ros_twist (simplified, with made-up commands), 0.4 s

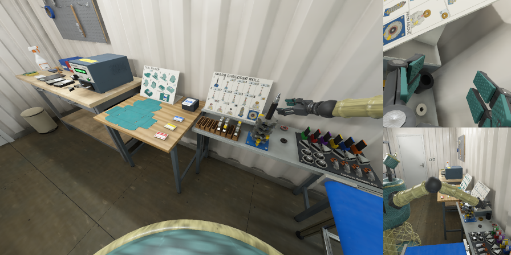R 926 -517 176, 81 39 -45, 58 -69 44, 78. Base. Camera 134 8 615, 76 8 -64, 11 -99 0

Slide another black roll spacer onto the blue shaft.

twist: {linear: {x: 0.154, y: 0.057, z: -0.158}, angular: {x: 0.60, y: 0.37, z: 0.25}}
gripper: {position: 0.078}
cmd_vel: {linear: {x: 0.000, y: 0.000}, angular: {z: 0.000}}
